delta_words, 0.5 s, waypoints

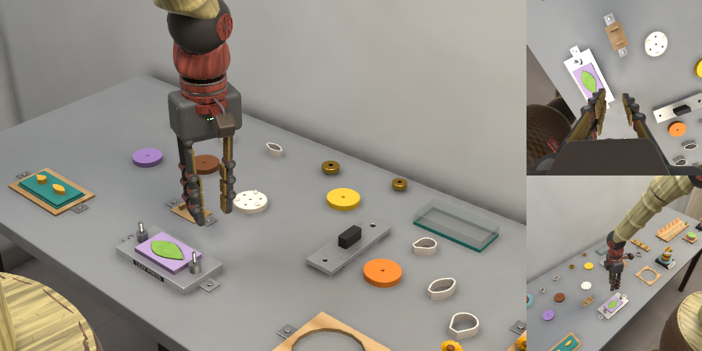R -94 637 990, -1 100 0, 91 1 42, 34. Base. Camera 737, -1 51 86, 100 3 0

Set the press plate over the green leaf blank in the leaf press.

R right 151 down 2 away 11 tipnear 1 cw 55 tipright 1 B500500500
